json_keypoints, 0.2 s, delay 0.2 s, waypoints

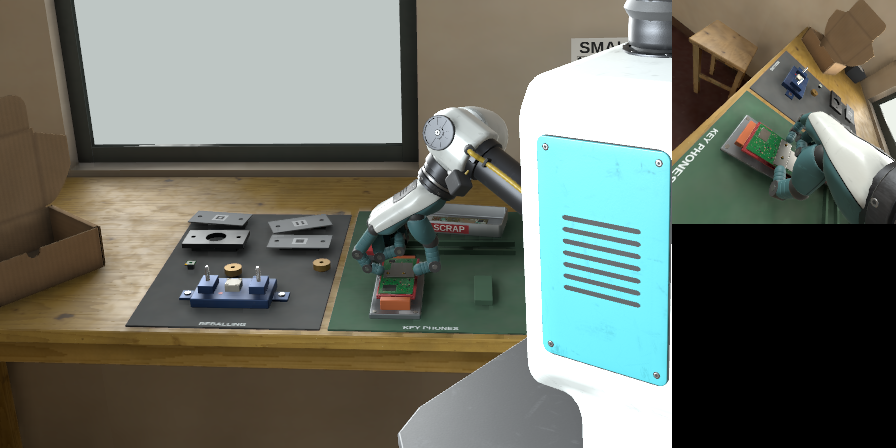R 550 -323 814, -1 -1 -100, 79 61 -2, 24, tips 16 19 107, 17 73 107, 6 44 64, -10 42 57, -22 42 52. Base. Camera -292 617 1429, 66 -64 -39, -71 -70 -5
{"arm": {"points": [552.0, -321.7, 934.2, 532.8, -336.6, 814.6, 567.9, -309.6, 813.8], "thumb": [15.9, 19.2, 106.8], "index": [16.6, 72.5, 107.0], "middle": [6.3, 44.5, 63.9], "ring": [-10.3, 42.5, 57.0], "little": [-21.7, 41.6, 51.9]}, "base": [0.0, 0.0, 0.000]}

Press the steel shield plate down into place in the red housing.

{"arm": {"points": [552.2, -322.6, 942.6, 530.9, -338.7, 823.1, 569.4, -309.0, 822.2], "thumb": [14.4, 16.7, 106.8], "index": [15.7, 76.1, 107.3], "middle": [6.3, 43.5, 67.9], "ring": [-10.3, 42.5, 59.1], "little": [-21.7, 40.6, 53.9]}, "base": [-0.2, 0.0, 0.000]}
